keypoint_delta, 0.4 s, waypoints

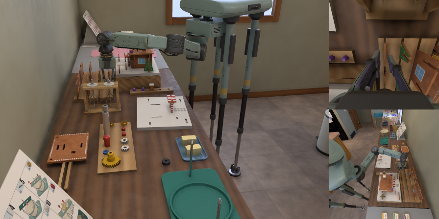R -302 594 1509, 0 100 0, -99 0 -17, 21. Base. Camera 678, 0 45 89, 100 -1 0

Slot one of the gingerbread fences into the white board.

R497543502499500500499500500 B500500500
